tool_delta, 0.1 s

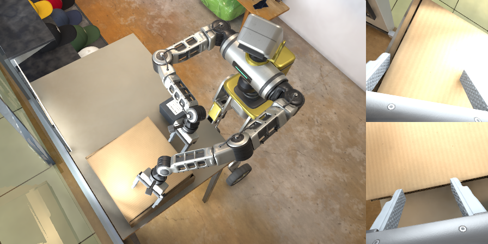R 38 1250 554, -33 91 -26, -61 0 79, 70. L -93 1305 352, -40 86 -31, -76 -12 64, 108. Base. Camera 1403, 5 88 47, 100 -5 0

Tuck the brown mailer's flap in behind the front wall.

R513500508500499500500 L493498510500498500501
